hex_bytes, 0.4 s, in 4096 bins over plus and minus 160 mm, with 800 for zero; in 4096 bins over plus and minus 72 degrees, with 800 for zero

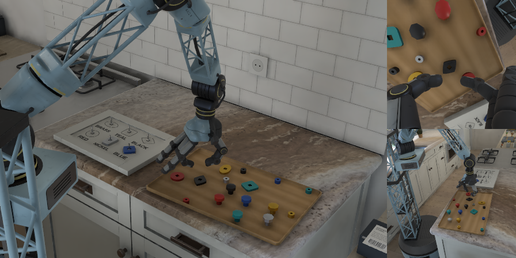R 40 933 1501, -7 100 -2, -95 -8 -30, 37, tips 0 -31 158, 30 122 160, 0 29 160, -30 124 157. Camera 1913, 1 47 88, 100 -2 0

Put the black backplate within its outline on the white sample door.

8437C289C7FD8047E9C29800800800800800800800800800800800800
